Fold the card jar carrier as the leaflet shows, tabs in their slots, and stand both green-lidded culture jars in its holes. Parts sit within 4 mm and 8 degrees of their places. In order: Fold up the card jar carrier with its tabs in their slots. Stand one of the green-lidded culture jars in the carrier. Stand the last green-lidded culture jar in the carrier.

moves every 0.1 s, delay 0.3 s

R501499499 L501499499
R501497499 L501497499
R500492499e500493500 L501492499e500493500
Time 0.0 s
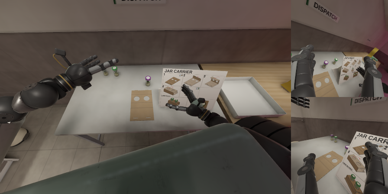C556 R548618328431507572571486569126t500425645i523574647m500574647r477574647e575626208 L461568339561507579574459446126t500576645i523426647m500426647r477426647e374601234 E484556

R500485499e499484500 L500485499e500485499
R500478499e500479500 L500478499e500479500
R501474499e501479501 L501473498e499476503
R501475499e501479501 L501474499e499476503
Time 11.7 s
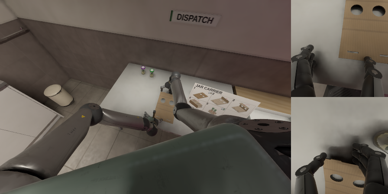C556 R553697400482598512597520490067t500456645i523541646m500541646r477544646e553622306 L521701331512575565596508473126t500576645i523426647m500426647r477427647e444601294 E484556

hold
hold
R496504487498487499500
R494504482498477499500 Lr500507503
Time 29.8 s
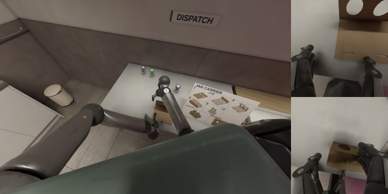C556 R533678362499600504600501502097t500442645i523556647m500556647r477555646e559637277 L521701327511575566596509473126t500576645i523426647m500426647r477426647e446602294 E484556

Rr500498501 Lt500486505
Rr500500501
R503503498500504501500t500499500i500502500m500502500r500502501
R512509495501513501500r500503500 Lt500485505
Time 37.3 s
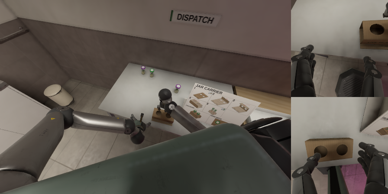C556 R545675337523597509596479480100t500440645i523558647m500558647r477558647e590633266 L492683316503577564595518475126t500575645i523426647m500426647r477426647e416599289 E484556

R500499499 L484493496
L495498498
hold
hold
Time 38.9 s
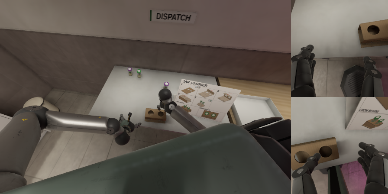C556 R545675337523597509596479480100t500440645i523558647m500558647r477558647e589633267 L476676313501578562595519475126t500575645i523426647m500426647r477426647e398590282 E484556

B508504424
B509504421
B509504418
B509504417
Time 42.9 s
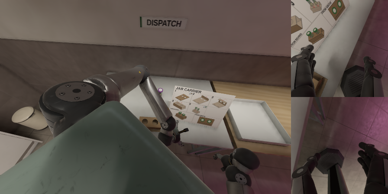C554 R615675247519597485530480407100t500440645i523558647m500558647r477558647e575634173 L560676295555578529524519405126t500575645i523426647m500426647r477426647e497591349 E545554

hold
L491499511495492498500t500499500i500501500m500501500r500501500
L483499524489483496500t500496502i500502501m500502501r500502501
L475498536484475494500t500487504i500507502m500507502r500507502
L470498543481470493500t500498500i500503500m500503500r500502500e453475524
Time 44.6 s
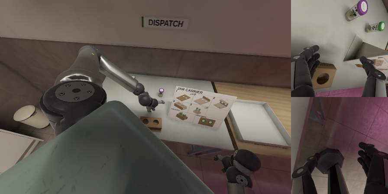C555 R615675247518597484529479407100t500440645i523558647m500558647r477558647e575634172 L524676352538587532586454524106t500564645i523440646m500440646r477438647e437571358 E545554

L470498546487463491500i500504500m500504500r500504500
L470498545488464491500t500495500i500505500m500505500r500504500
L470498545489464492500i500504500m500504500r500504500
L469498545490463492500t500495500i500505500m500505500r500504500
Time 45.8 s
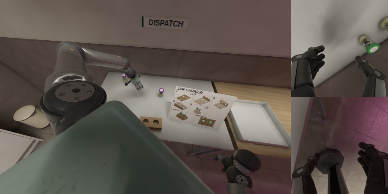C555 R615675247519597484529479407100t500440645i523558647m500558647r477558647e575634172 L485675412517593533446481582081t500552645i523453646m500453646r477452647e421563352 E545554

L475498536496468493500t500499499i500501500m500501500r500502500
L481498527498476494500i500498500m500498500r500499500
L489498515499486497500r500499500
Li500499500m500499500
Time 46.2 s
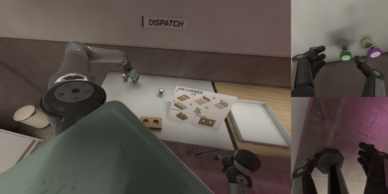C555 R615675246519597484529479407100t500440645i523558647m500558647r477558647e575634172 L472674432511594533409496541075t500548645i523455646m500455646r477454647e427565354 E545554

hold
L500498498
L500498498501500500500
hold
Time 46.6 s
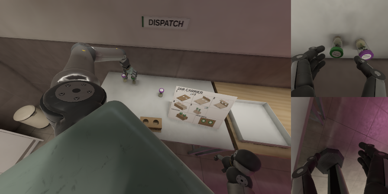C555 R615675246519597484529479407100t500440645i523558647m500558647r477558647e575634172 L468674438509594533403500524076t500548644i523454646m500454646r477454647e432567356 E545554

L504502500t500498500i500501500m500501500r500501500
L510506503t500494500i500503500m500503500r500503500
L512511505501500500500t500497500
L507515505t500494500i500503500m500503500r500503500
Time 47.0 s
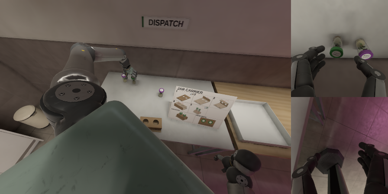C555 R615675246519597484529479407100t500440645i523558647m500558647r477558647e575634172 L468674438509594534403500524076t500548644i523454646m500454646r477454647e431567356 E545554

L503518505t500499500r500501500
L501521506i500501500m500501500
L501519506t500492500i500505500m500505500r500505500
L501514504t500499500i500502500m500502500r500501500
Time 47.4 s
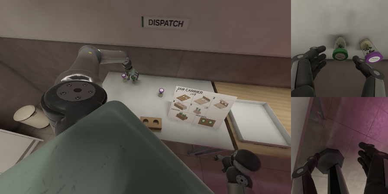C555 R615675246518597484529479407100t500440645i523558647m500558647r477558647e575634172 L472680440509594534403500524069t500544644i523457646m500457646r477456647e437571358 E545554

L501507501t500497500i500504500m500504500r500504500
L501502499t500494500i500504500m500504500r500504500
Lt500484498i500508499m500508499r500509499
Lt500500501i500501500m500501500r500502500
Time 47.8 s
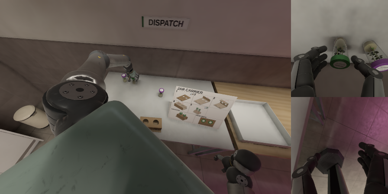C555 R615675246519597484529479407100t500440645i523558647m500558647r477558647e575634172 L472688443509594534403500524063t500540644i523460646m500460646r477459647e445577358 E545554

Lt500500501i500503500m500503500r500503500
Lt500500501i500504501m500504501r500504501
Lt500495500i500509500m500509500r500509500
Li500511500m500511500r500511500
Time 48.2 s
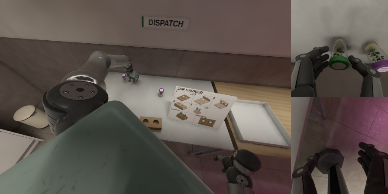C555 R615675246519597484529479407100t500440645i523558647m500558647r477558647e575634172 L473688443509594534403500524051t500533644i523464646m500464646r477464646e446578358 E545554

Lt500495500i500505500m500505500r500505500
Lt500499500i500505500m500499500r500505500
Lt500489498i500503499m500505499r500503499
Lt500479493i500508497m500512497r500509497
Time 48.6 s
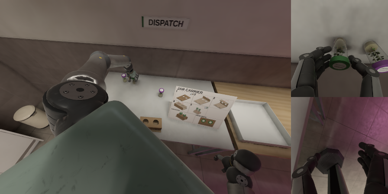C555 R615675246518597484529479407100t500440645i523558647m500558647r477558647e575634172 L473688443509594534403500524044t500532645i523471646m500471647r477471647e446578358 E545554

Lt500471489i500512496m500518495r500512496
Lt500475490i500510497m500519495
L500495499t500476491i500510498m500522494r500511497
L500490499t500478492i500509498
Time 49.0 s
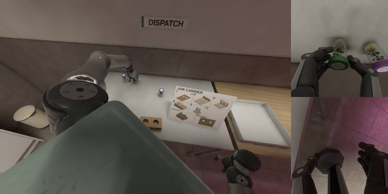C555 R615675246519597484529479407100t500440645i523558647m500558647r477558647e575634172 L473688443509594534403500524041t500528645i523477645m500469647r477476646e446578358 E545554

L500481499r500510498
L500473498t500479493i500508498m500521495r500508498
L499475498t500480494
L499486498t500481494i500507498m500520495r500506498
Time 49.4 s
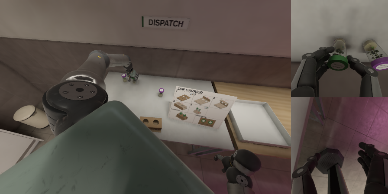C555 R615675246518597484529479407100t500440645i523558647m500558647r477558647e575634172 L473686443509594534403500524040t500526644i523479645m500469647r477478645e445577358 E545554

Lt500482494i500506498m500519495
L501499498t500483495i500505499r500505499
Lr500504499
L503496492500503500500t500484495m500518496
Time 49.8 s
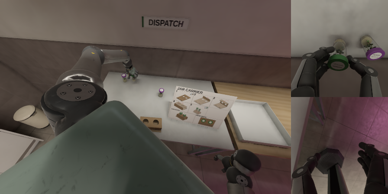C555 R615675246519597484529479407100t500440645i523558647m500558647r477558647e575634172 L472678443509593535403500524040t500527644i523479645m500469647r477479645e441572359 E545554

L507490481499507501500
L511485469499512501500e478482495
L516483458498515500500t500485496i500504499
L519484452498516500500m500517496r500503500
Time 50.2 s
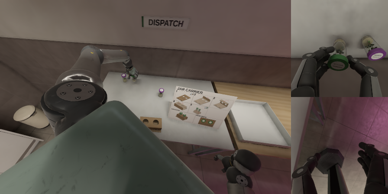C555 R615675246518597484529479407100t500440645i523558647m500558647r477558647e575634171 L473678441509594534404500527040t500527644i523479646m500469647r477479645e439571358 E545554

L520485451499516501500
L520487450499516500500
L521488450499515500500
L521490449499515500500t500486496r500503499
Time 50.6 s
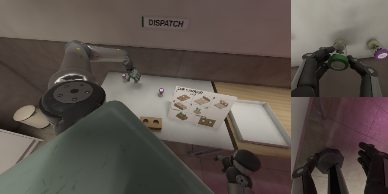C555 R615675246518597484529479407100t500440645i523558647m500558647r477558647e575634172 L481672423515594529412500548040t500527644i523479646m500469647r477479646e428564355 E545554

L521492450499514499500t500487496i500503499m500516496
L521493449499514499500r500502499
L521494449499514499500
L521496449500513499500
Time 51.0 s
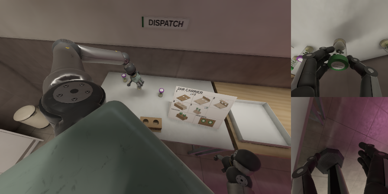C555 R615675247518597484529479407100t500440645i523558647m500558647r477558647e575634172 L489667402521595524425500566040t500527644i523479646m500469647r477479646e419561351 E545554

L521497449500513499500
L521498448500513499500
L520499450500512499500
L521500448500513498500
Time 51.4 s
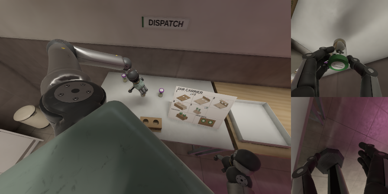C555 R615675247518597484529479407100t500440645i523558647m500558647r477558647e575634172 L497666383526595520438501578040t500527644i523479646m500469647r477479646e416560348 E545554

L521501448500513498500
L520502450501512498500e513506508
L520504448501513498500e519508509
L521505449501513498500e522510511
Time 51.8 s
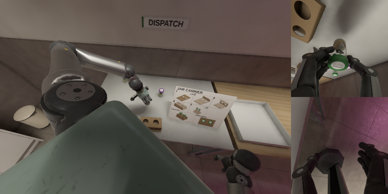C555 R615675247518597484529479407100t500440645i523558647m500558647r477558647e575634172 L507665358532594514456502590040t500527644i523479646m500469647r477479646e417561349 E545554

L520507449501513498500e523515510
L518507454502511498500e523517509
L514506461501509498500e522514507
L510504474500506498500e515510504
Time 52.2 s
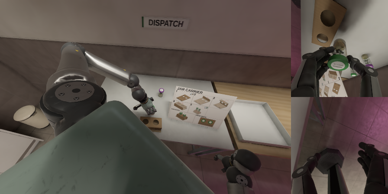C555 R615675247519597484529479407100t500440645i523558647m500558647r477558647e575634172 L516668337536593509474501597040t500527644i523479646m500469647r477479646e424565353 E545554

L504501489500503499500
L500500497
hold
hold
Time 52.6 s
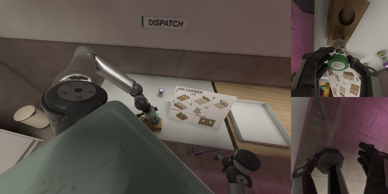C555 R615675247518597484529479407100t500440645i523558647m500558647r477558647e575634172 L521670323540592506485500599040t500527644i523479646m500469647r477479646e432571356 E545554

L501507498499500497500
L502514497499501495500
L500514498
L498509499
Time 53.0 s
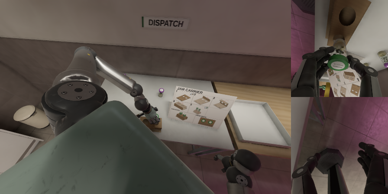C555 R615675247518597484529479407100t500440645i523558647m500558647r477558647e575634172 L522670323540591505486500599040t500527644i523479646m500469647r477479646e433571356 E545554

L498506498
L497503498
L497501499
L498502499500499502500
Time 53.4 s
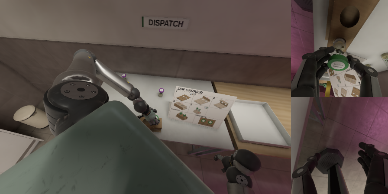C555 R615675247518597484529479407100t500440645i523558647m500558647r477558647e575634172 L522676322544590504487502599040t500527644i523479646m500469647r477479646e431574355 E545554

L501504499499500504500i500504499m500517496
L505507500499500506500
L507511501499500508500
L507515501499500509500
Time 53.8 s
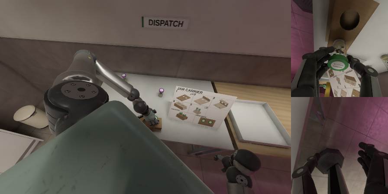C555 R615675247519597484529479407100t500440645i523558647m500558647r477558647e575634172 L521677322542591504486502599040t500527644i523479646m500469647r477479646e431574355 E545554

L506517500499500507500
L504516500499499505500
L501512499
L500507499500500501500
